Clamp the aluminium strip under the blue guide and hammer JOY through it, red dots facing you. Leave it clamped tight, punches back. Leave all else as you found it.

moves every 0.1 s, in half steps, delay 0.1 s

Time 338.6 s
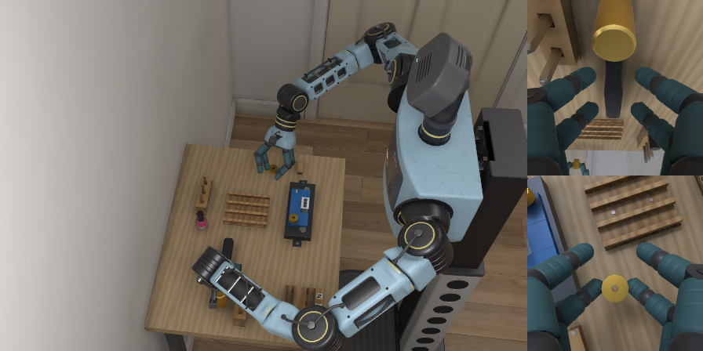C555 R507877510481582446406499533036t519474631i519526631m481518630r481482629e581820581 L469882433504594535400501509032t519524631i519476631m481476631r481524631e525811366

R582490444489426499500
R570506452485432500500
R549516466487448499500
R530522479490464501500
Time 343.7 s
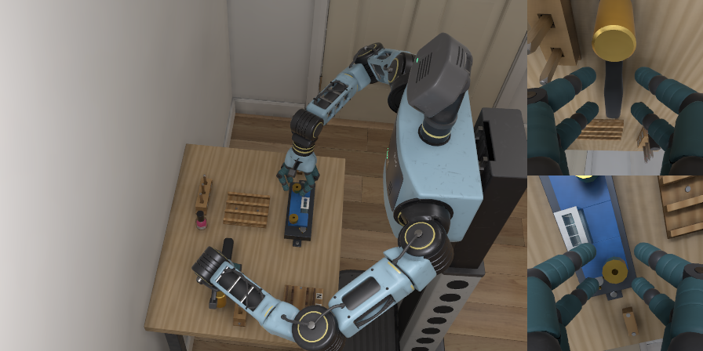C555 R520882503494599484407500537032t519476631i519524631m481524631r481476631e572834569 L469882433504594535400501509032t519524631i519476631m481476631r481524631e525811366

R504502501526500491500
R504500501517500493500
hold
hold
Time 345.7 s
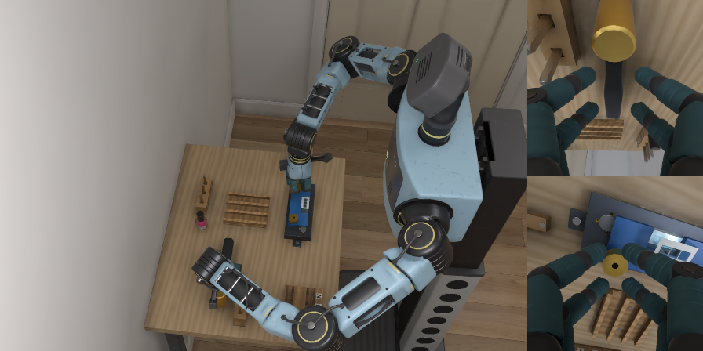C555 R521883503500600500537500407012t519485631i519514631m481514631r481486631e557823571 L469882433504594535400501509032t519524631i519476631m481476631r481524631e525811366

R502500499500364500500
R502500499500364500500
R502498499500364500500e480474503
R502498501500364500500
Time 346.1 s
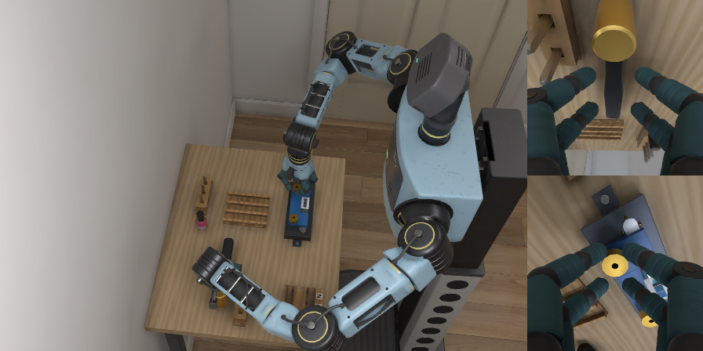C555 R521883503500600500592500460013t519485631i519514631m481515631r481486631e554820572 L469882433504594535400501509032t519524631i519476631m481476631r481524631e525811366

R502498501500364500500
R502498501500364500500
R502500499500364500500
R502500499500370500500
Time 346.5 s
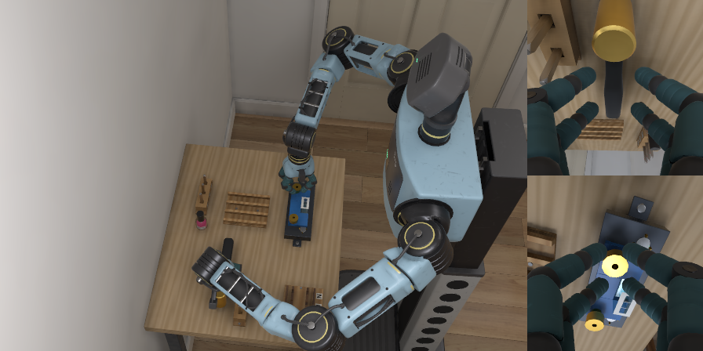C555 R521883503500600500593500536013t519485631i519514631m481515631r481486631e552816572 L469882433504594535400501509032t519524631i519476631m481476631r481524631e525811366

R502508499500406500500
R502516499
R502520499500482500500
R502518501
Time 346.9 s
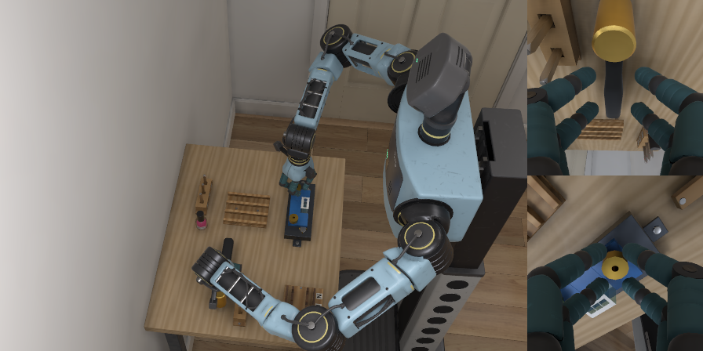C555 R521885503501600500571499570013t519485631i519514631m481515631r481486631e551815572 L469882433504594535400501509032t519524631i519476631m481476631r481524631e525811366

R502512501
hold
hold
hold
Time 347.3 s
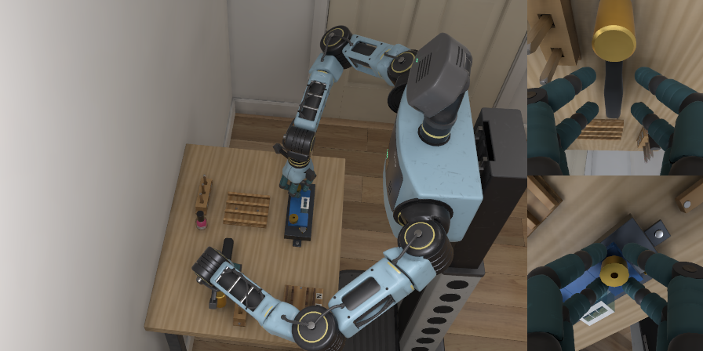C555 R521887503501600500571499571012t519486631i519514631m481514631r481486631e551816572 L469882433504594535400501509032t519524631i519476631m481476631r481524631e525811366

Rt500504500i500496500m500496500r500504500
hold
R499500498t500505500m500496500r500504500
Rt500505500i500496500m500496500r500504500
Rt500505500i500496500m500496500r500504500
Rt500505500i500496500m500496500r500504500
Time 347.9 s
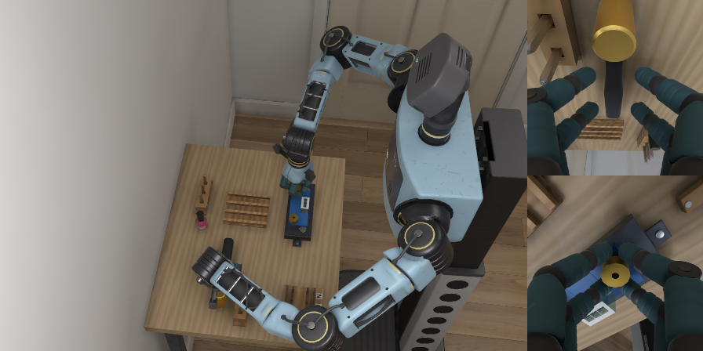C555 R521887503501600500571499571001t519492631i519509631m481510631r481491631e551816571 L469882433504594535400501509032t519524631i519476631m481476631r481524631e525811366

Ri500496500m500495500r500505500
Rt500501500i500499500m500498500r500501500
R502498499500508500500t500510495i500485493m500485493r500514493
R502498499500546500500t500519489i500473483m500473483r500527483
R502498499500590500500t500524484i500465474m500465474r500534474
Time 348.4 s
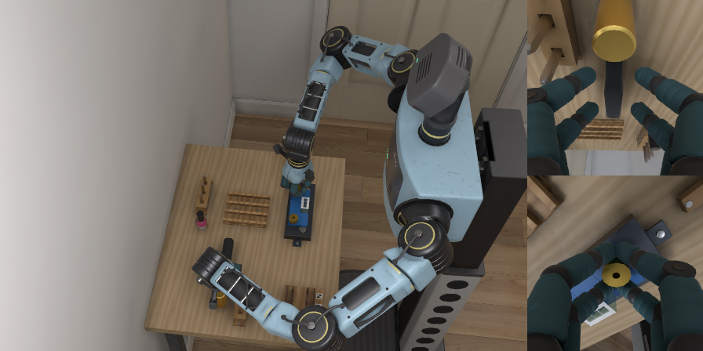C555 R521887503501600500575499566000t519496630i519506631m481506631r481495630e551816571 L469882433504594535400501509032t519524631i519476631m481476631r481524631e525811366

R502498501501626502500t500521487i500469478m500469478r500530479
R502498501501640502500t500519488i500471480m500471480r500528481
R502498499501646502500t500520488i500469478m500468477r500531478
R502498499500646500500t500522485i500466474m500465473r500534474
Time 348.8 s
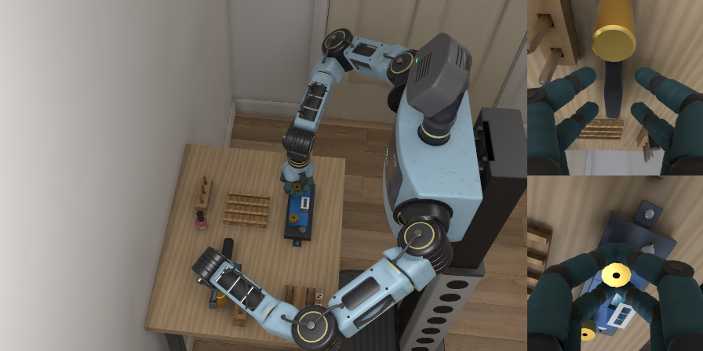C555 R521887503500600500600500508000t519497629i519505630m481506631r481496630e554820571 L469882433504594535400501509032t519524631i519476631m481476631r481524631e525811366

R502498499500646500500t499524484i500464472m500464471r500535472
R502498499500646500500i500464471
R502498499500646500500e513518494
R501498498500646500500
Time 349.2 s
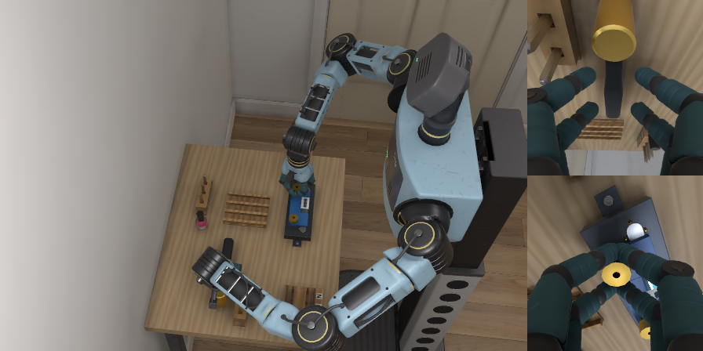C555 R521887503500600500573500431000t519497630i519506631m481506631r481496630e556823570 L469882433504594535400501509032t519524631i519476631m481476631r481524631e525811366

R501498498500646500500
R501500498500646500500
R501500498500646500500
R501498498500646500500
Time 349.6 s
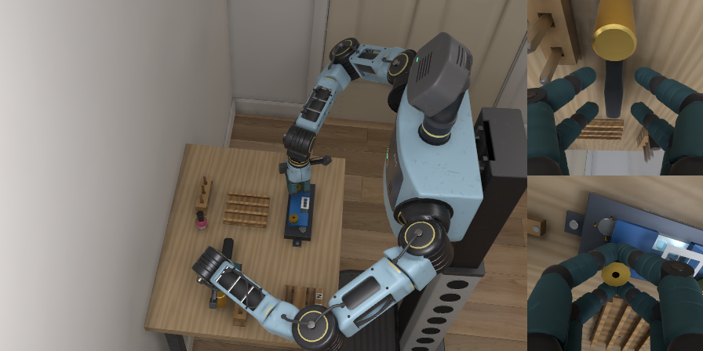C555 R521887503500600500487500401000t519497630i519506631m481504630r481498629e559827569 L469882433504594535400501509032t519524631i519476631m481476631r481524631e525811367

R501498498500646500500
R499498498501646502500
R499498498501646502500
R499498498501646502500
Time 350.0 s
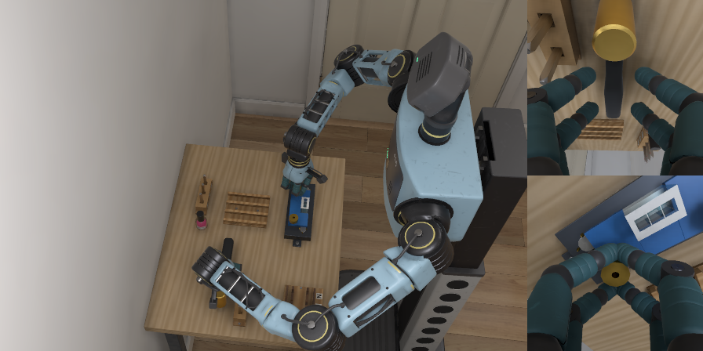C555 R521887503500600500424500435000t519497630i519506631m481504630r481498629e563832567 L469882433504594535400501509032t519524631i519476631m481476631r481524631e525811367

R499498498500646500500
R499498498500646500500e521530480
R499498498500646500500
R499498498501646502500
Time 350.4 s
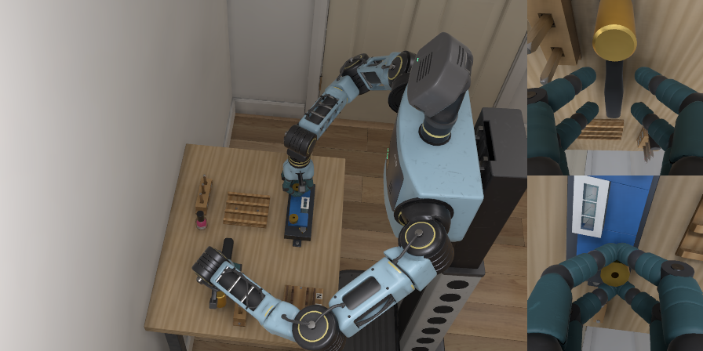C555 R521887503500600500401500512000t519497630i519506631m481504630r481498629e567837564 L469882433504594535400501509032t519524631i519476631m481476631r481524631e525811367

R500498500501646502500
R500498500500646500500
R500498500502646499500
R500498500502646499500
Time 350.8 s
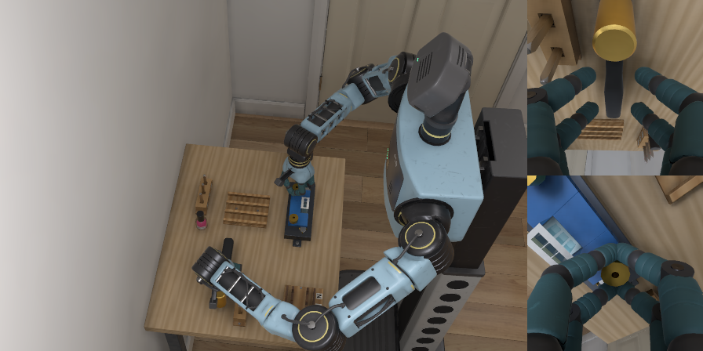C555 R521887503500600499451501587000t519497630i519506631m481505630r481498629e573843558 L469882432504594535400501509032t519524631i519476631m481476631r481524631e525811367

R500498500502646501500e532538450
R500498500501638502500
R500498500501600502500
hold
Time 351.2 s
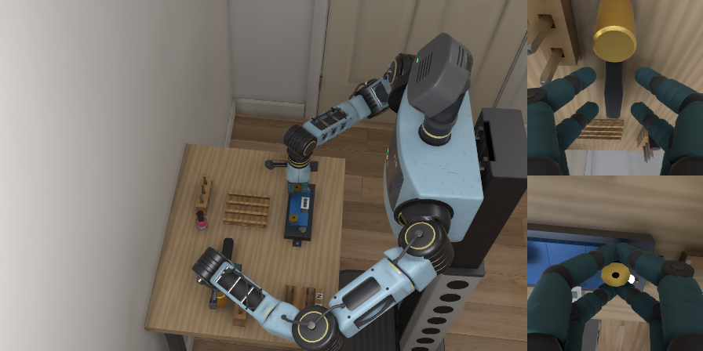C555 R521887503500600500520500598000t519497630i519506631m481505630r481498629e579849550 L469882432504594535400501509032t519524631i519476631m481476631r481524631e525811367

hold
Rt500522486i500466475m500467475r500529477
Rt500524484i500463471m500464471r500531474
hold
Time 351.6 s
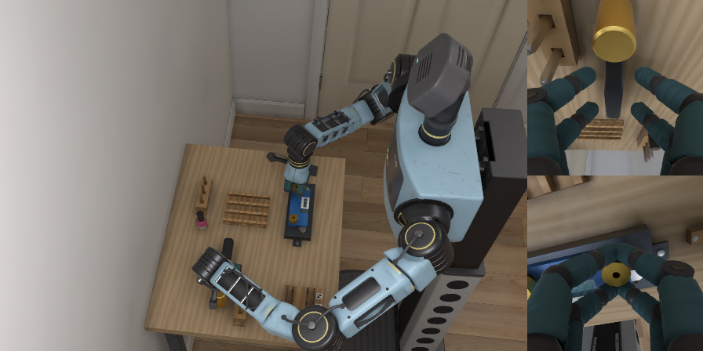C555 R521887503500600500535500594000t519497630i519506631m481506631r481500628e579850549 L469882432504594535400501509032t519524631i519476631m481476631r481524631e525811367

Rt500521486i500466475m500467475r500528478
Rt499509494i500481488m500481488r500513491
Rt499494500i500500498m500501498r500494501
Rt499489501i500508500m500508500r500486503
Rr500487503
Rt500494501i500508501m500509501r500488502
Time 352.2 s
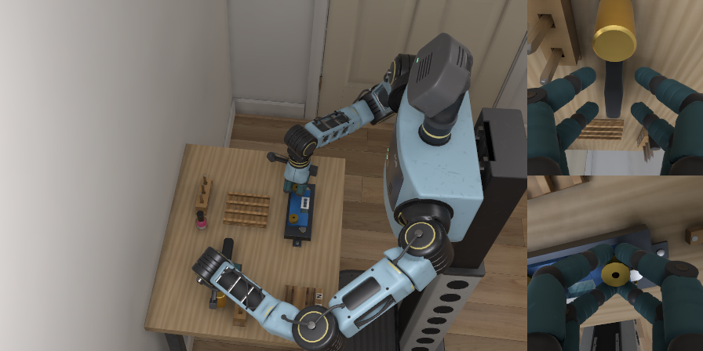C555 R521887503500600500535500594007t518487630i519511630m481511631r481490630e579850549 L469882433504594535400501509032t519524631i519476631m481476631r481524631e525811367

Ri500504501
Rm500501500r500498500
R502500499500474500500
R502500499500430500500r500500501
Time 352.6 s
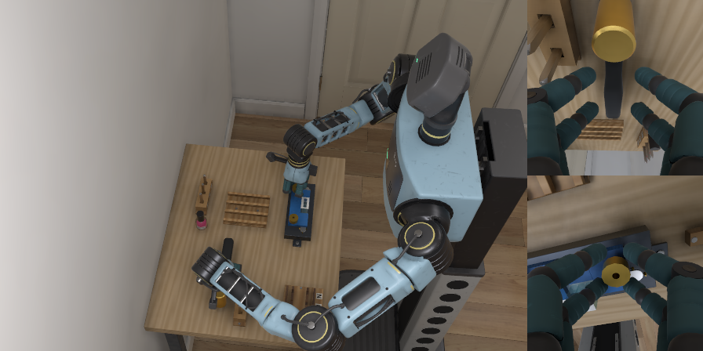C555 R520887503500600500528500596013t518485631i519515631m481515631r481485630e579850549 L469882433504594535400501509032t519524631i519476631m481476631r481524631e525811367

R502500499500388500500
R502498499500366500500
R502498501500358500500
R502498501500356500500e459458548
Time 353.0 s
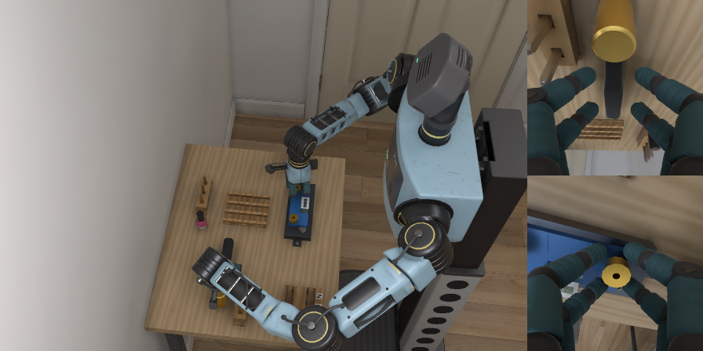C555 R520887503500600501465499594013t518485631i519515631m481514631r481485631e574845556 L469882432504594535400501509032t519524631i519476631m481476631r481524631e525811366

R502500501500354500500
R502500501499354498500
R502500501499356498500
R502498501499356498500
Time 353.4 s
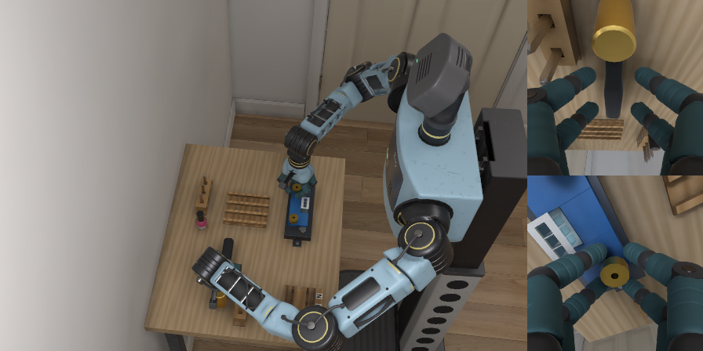C555 R521887503500600501407499537013t518486631i519515631m481514631r481485631e568838563 L469882433504594535400501509032t519524631i519476631m481476631r481524631e525811366

R502498499498356501500
R500498500500354500500
R502498499500354500500
R502500499499354498500
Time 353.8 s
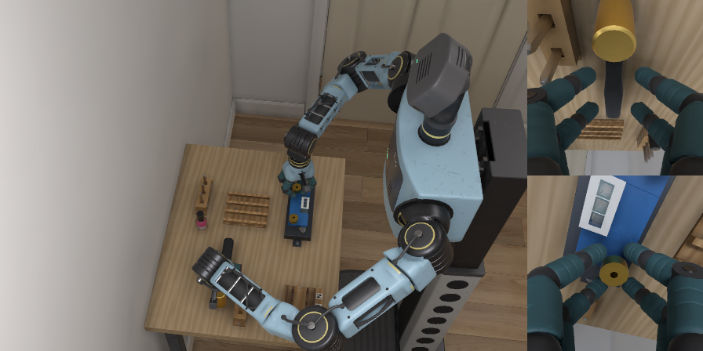C555 R520887503499600500410499456013t518485631i519515631m481514631r481485631e563833567 L469882433504594535400501509032t519524631i519476631m481476631r481524631e525811366

R502500501499354498500
R502500501499354498500
R502498501500354500500
R502498499500356500500
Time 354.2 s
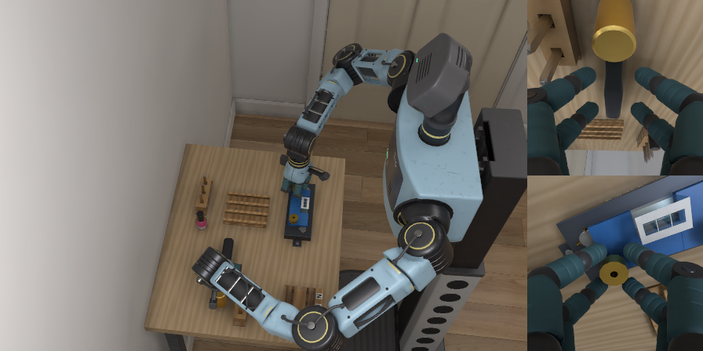C555 R521887503500600500473500404013t518485631i519515631m481514631r481485631e560828569 L469882433504594535400501509032t519524631i519476631m481476631r481524631e525811366

R502498499500356500500
R502500499500354500500
R502500499500354500500
R502500499500354500500
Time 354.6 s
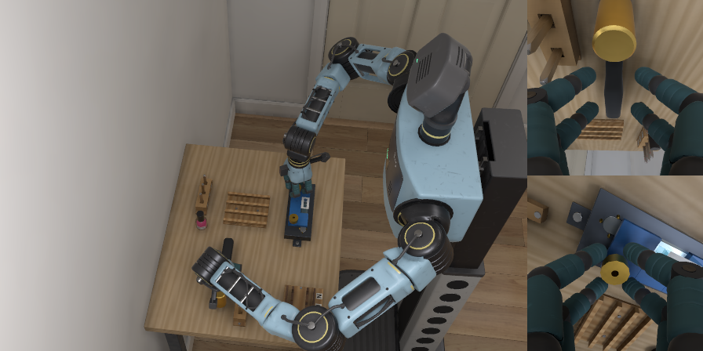C555 R521887503500600500553500415013t518485631i519515631m481514631r481485631e557824570 L469882432504594535400501509032t519524631i519476631m481476631r481524631e525811366

R502498499500354500500
R502498499500354500500
R502498501500354500500e480472503
R502500499500354500500
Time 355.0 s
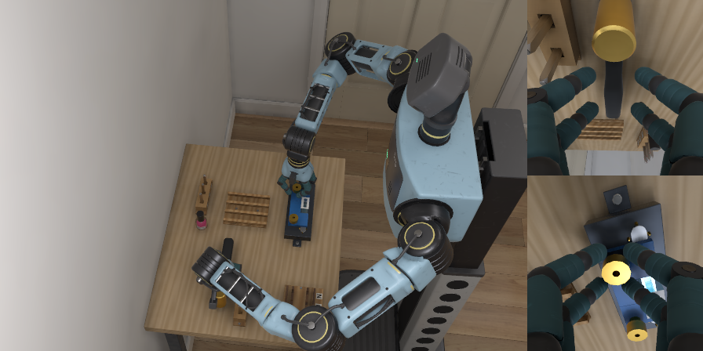C555 R521887503500600500598500483013t518485631i519515631m481514631r481485631e554820571 L469882433504594535400501509032t519524631i519476631m481476631r481524631e525811366

R500500500500354500500
R502500499500356500500
R502498501500380500500
R502498501500424500500
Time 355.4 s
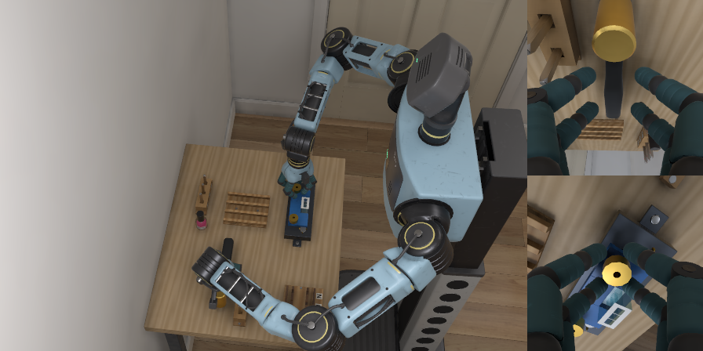C555 R521887503500600500581500559013t518485631i519515631m481514631r481485631e551816571 L469882433504594535400501509032t519524631i519476631m481476631r481524631e525811366

hold
hold
hold
hold
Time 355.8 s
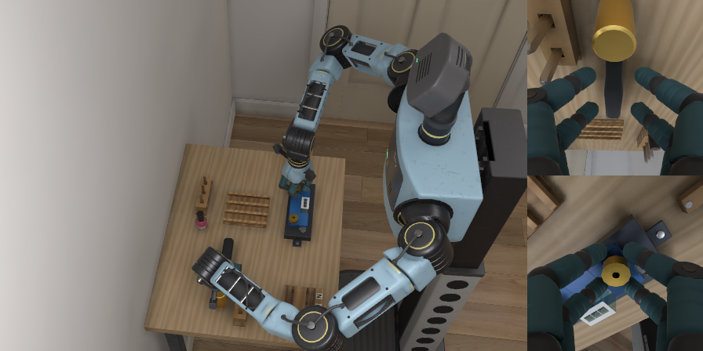C555 R521887503500600500571500571013t518485631i519515631m481514631r481485631e551816571 L469882433504594535400501509032t519524631i519476631m481476631r481524631e525811366

Rt500504501i500494500m500496501r500506500
R502500499
Rt500505500i500494500m500495500r500506500
Rt500506500i500494500m500494500r500506500
Rt500506500i500494500m500494500r500506500
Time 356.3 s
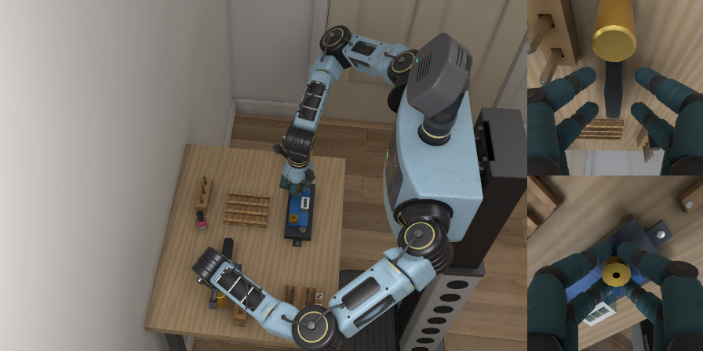C555 R521887503500600500571500571001t518491631i519508631m481510632r481491632e551816571 L469882433504594535400501509032t519524631i519476631m481476631r481524631e525811366

Rt500503499i500495498m500494498r500506498
R502500501500508500500t500512494i500482491m500481491r500519491
R502500501500546500500t500519489i500472482m500472482r500528482
R502500499500590500500t500520488i500470480m500470480r500530480
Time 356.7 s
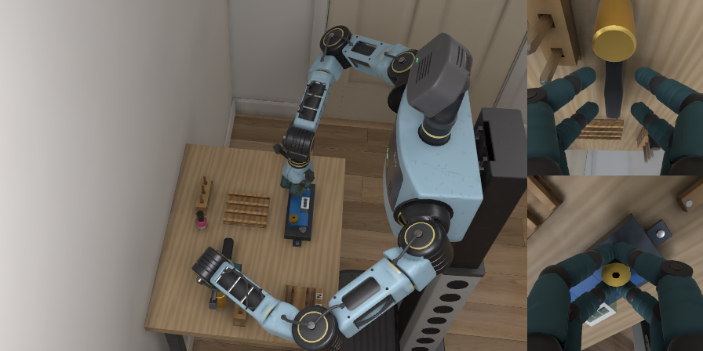C555 R521887503501600500579500561000t518496630i519503630m481504631r481497630e551816572 L469882433504594535400501509032t519524631i519476631m481476631r481524631e525811366

R502498499500626500500t500518490i500473482m500473482
R502498499500640500500t500519489i500471480m500471480r500529480
R502498499500644500500t500521487i500468476m500468476r500532476
R502500499500646500500t500523485i500465472m500465472r500534472
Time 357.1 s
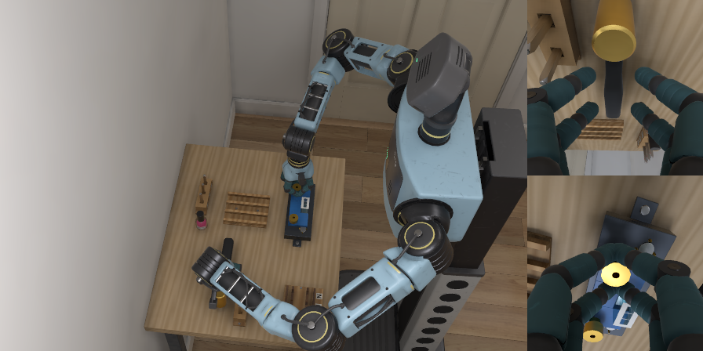C555 R521887503501600500600499497000t519497630i519503630m481505631r481498630e554819571 L469882433504594535400501509032t519524631i519476631m481476631r481524631e525811366

R502498499502646499500t500524484i500464470m500463470r500535470
R502498499502646499500
R502498499502646499500m500463470
R502500499501646502500e513518494
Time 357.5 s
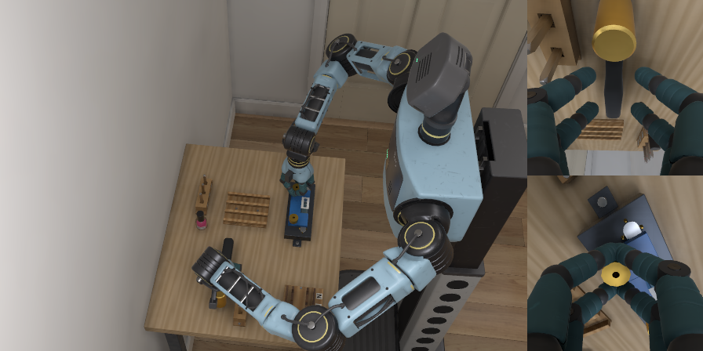C555 R521887503501600500565499424000t519498629i519504631m481505631r481498630e556823570 L469882433504594535400501509032t519524631i519476631m481476631r481524631e525811366

R502500499501646502500
R502498499500646500500
R501498498500646500500r500535471
R501498498500646500500
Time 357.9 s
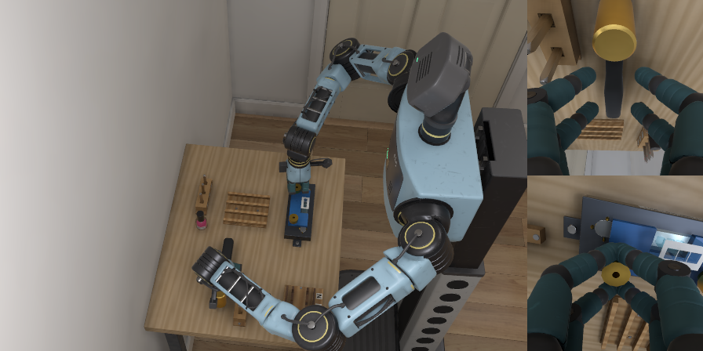C555 R521887503500600500487500401000t520497629i519505631m481505631r481498630e559827569 L469882433504594535400501509032t519524631i519476631m481476631r481524631e525811367

R501500498500646500500
R501500498500646500500i500462468
R502498499501646502500
R499498498501646502500
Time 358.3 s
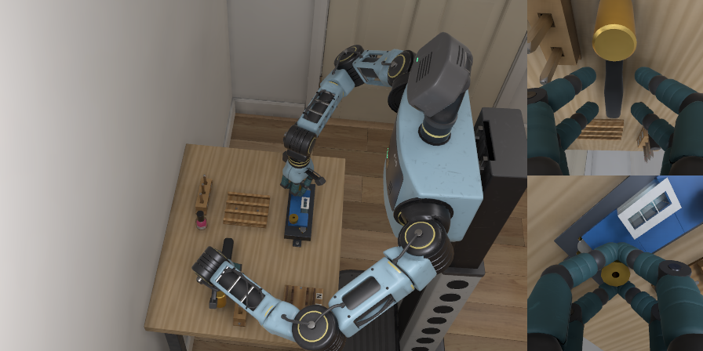C555 R521887503500600500418500443000t520497629i519506632m481505631r481499630e563831567 L469882433504594535400501509032t519524631i519476631m481476631r481524631e525811367

R499498498501646502500
R500500500500646500500
R502500499500646500500m500462469r500534471
R502500499500646500500e524534475
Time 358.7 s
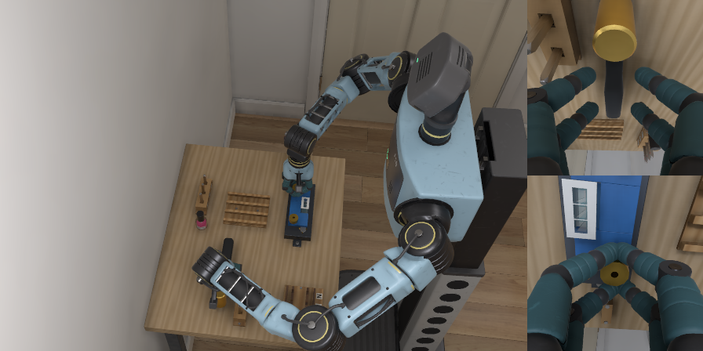C555 R521887503500600500403500523000t520497629i519506632m481506632r481499630e567837564 L469882433504594535400501509032t519524631i519476631m481476631r481524631e525811367

R502500499500646500500m500461468
R501498498500646500500r500532473
R501498498502646499500
R501498498502646499500t499521486
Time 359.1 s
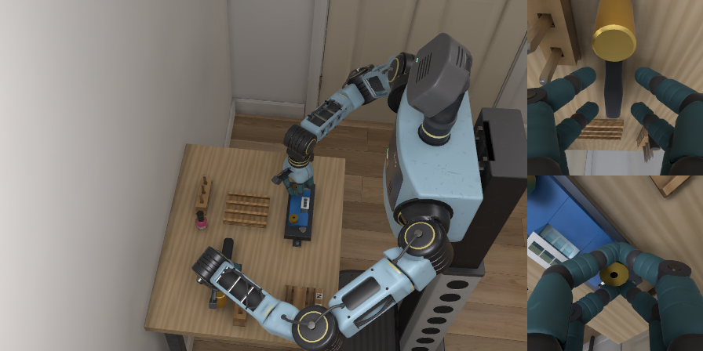C555 R521887503500600500461501592000t520499628i519506632m481507632r481500629e572843559 L469882433504594535400501509032t519524631i519476631m481476631r481524631e525811366

R501498498502644501500
R501498498502638501500e534534449
R502498499502600501500
Ri500460467
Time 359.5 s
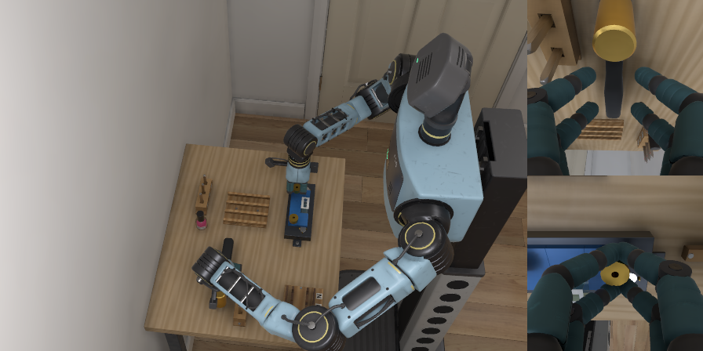C555 R521887503500600500531500595000t520499628i519507632m481508633r481500629e578849551 L469882432504594535400501509032t519524631i519476631m481476631r481524631e525811367

hold
R500498500500504500500t499517490i500465475m500465475r500526481
Rt499514492i500468479m500468478r500523484
Rt499516491i500467477m500466477r500525483
Rt499513492i500469479m500469479r500522485
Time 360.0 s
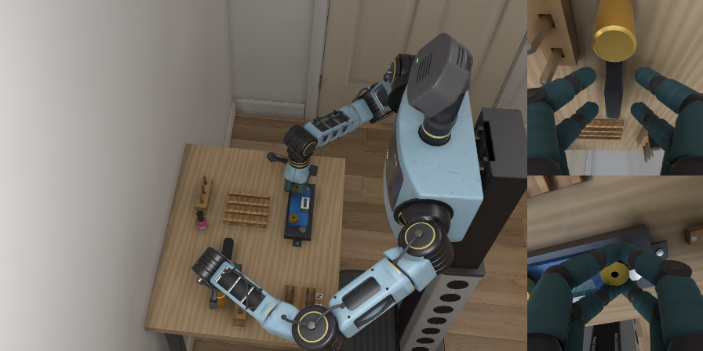C555 R521887503500600500535500594000t519499628i519507633m481509633r481500629e579849550 L469882433504594535400501509032t519524631i519476631m481476631r481524631e525811367

Rt499503497i500483489m500482489r500508494
Rt499491502i500501497m500499497r500492501
Rt499488503i500507499m500505499r500486503
Rm500505499r500487503
Rt500493501r500488502
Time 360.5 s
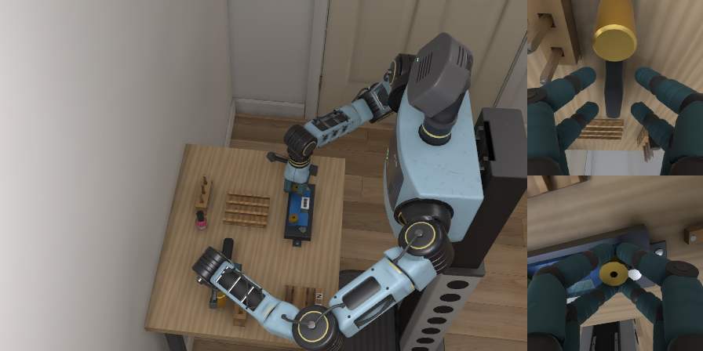C555 R521887503500600500535500594008t519488631i519512631m481512631r481491630e579849550 L469882433504594535400501509032t519524631i519476631m481476631r481524631e525811367

Rr500492501
R502500499t500499500r500498500
R504500499500474500500
R504500499500430500500
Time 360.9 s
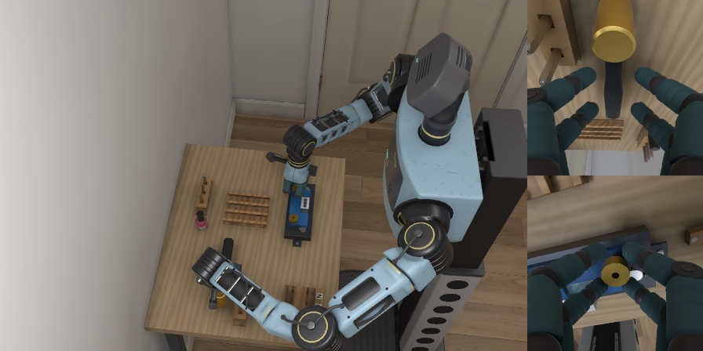C555 R521887503500600500528500596013t519485631i519514631m481514631r481486631e578849550 L469882433504594535400501509032t519524631i519476631m481476631r481524631e525811366

R502500499500388500500
R502500501500366500500
R502500501500358500500
R502500501498356501500
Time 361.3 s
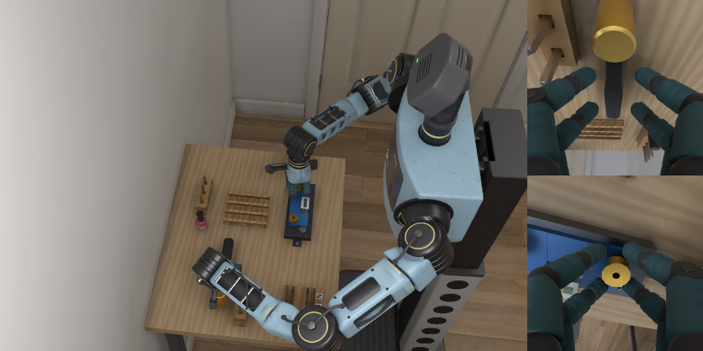C555 R521887503500600501465499594013t519485631i519514631m481514631r481486631e573844557 L469882432504594535400501509032t519524631i519476631m481476631r481524631e525811366

R502498501498354499500
R502498501498354499500
R502498501500354500500e463458533
R502500499500356500500
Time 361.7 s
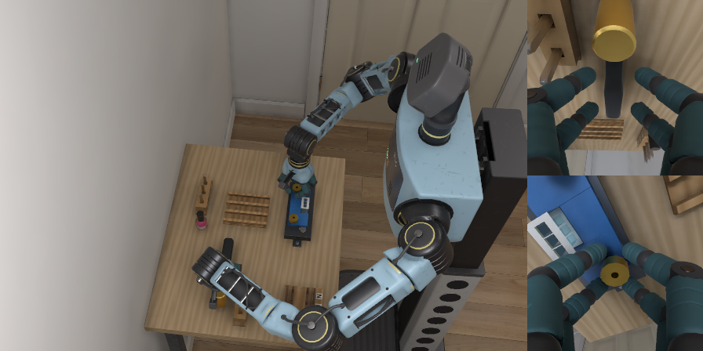C555 R521887503500600500407500537012t519486631i519514631m481514631r481486631e568838563 L469882433504594535400501509032t519524631i519476631m481476631r481524631e525811366

R502500499500356500500
R502500499499356498500
R502498501499354498500
R501498502499354498500
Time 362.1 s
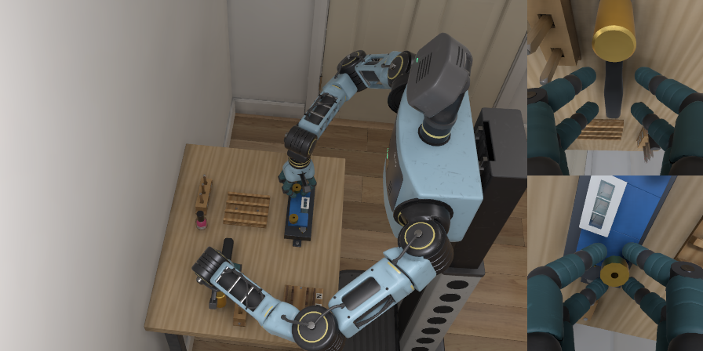C555 R521887503500600500410500456012t519485631i519514631m481514631r481486631e563832567 L469882433504594535400501509032t519524631i519476631m481476631r481524631e525811366

R501498502500354500500
R500498500500354500500
R502498499498354501500
R502498499500354500500
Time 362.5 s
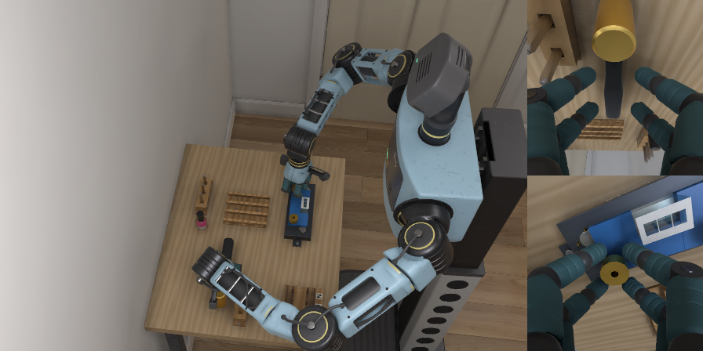C555 R521887503500600500483500401012t519485631i519514631m481514631r481486631e559827569 L469882433504594535400501509032t519524631i519476631m481476631r481524631e525811366

R502500499500354500500
R502500499500356500500
R500500500500356500500
R502498501500354500500
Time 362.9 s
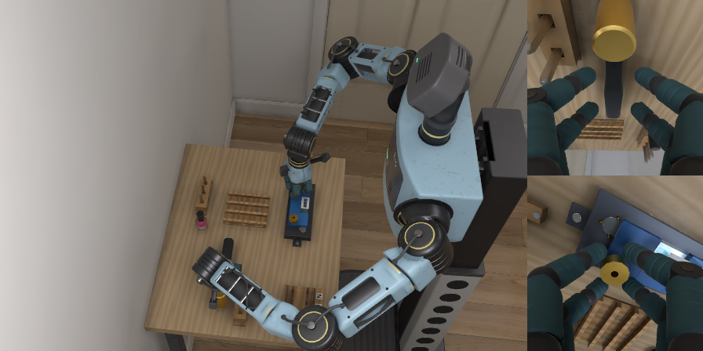C555 R521887503500600500553500415012t519485631i519514631m481514631r481485631e557823570 L469882433504594535400501509032t519524631i519476631m481476631r481524631e525811366

R502498499500354500500
R502498499500354500500
R502500499500354500500
R502500499500354500500
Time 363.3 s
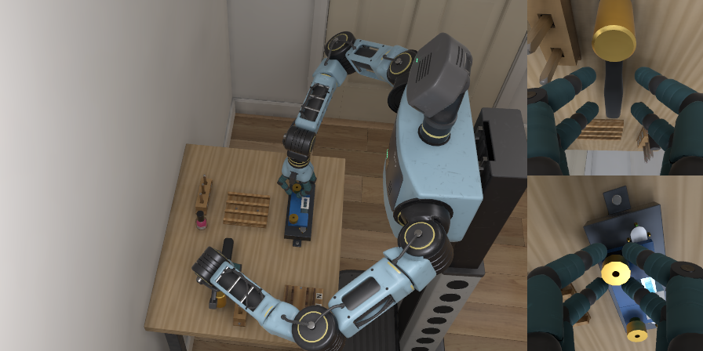C555 R521887503500600500600500493012t519485631i519514631m481514631r481485631e554820571 L469882433504594535400501509032t519524631i519476631m481476631r481524631e525811366

R502500501500354500500
R502498499500354500500
R502498501500380500500
R502498499500424500500
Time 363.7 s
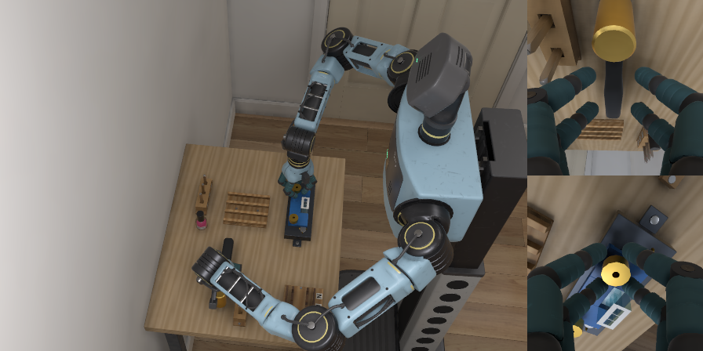C555 R521887503500600500580500559012t519485631i519514631m481514631r481485631e551816571 L469882433504594535400501509032t519524631i519476631m481476631r481524631e525811366

hold
hold
hold
hold
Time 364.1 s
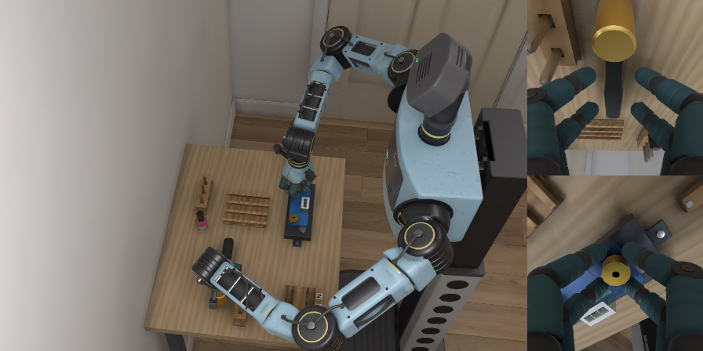C555 R521887503500600500571500571012t519485631i519514631m481514631r481485631e551816571 L469882433504594535400501509032t519524631i519476631m481476631r481524631e525811366

R502500501t500505500i500494500m500495500r500504500
hold
R501502502t500505500i500494500m500495500r500505500
R501500502500508500500t500505500i500494500m500495500r500505500e496496499
R500500500500546500500t500505500m500495500r500504500e498500499
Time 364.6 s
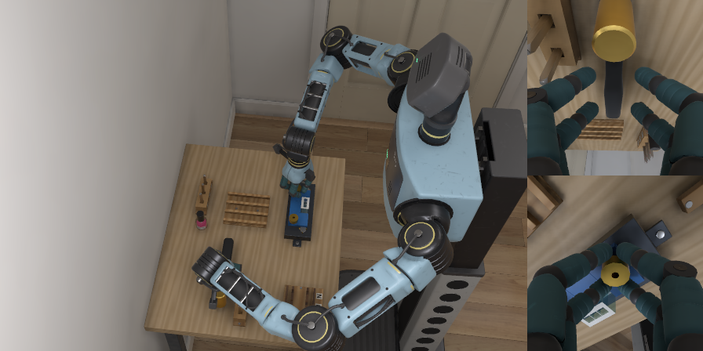C555 R521887503501600500571500570000t519492631i519507632m481509631r481490631e551816572 L469882433504594535400501509032t519524631i519476631m481476631r481524631e525811366

R502498499500590500500t500504500m500495500r500505500
R502500499500626500500t500503498i500493497m500494497r500505498
R502500499500640500500t500507496i500487493m500488494r500510495
R502500499500646500500t500519489i500472482m500472482r500525484
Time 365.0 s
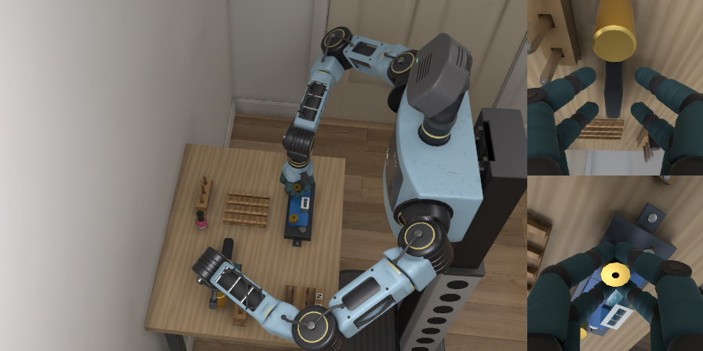C555 R521887503501600500598500518000t519493631i519505631m481507631r481494630e552818572 L469882433504594535400501509032t519524631i519476631m481476631r481524631e525811366

R502498501502646499500t500527483i500462470m500462471r500535473
R502498499502646499500t500527483i500462469m500462470r500535472
R500498500502646499500t500524484i500464470m500465471
R502498499501646502500r500533474
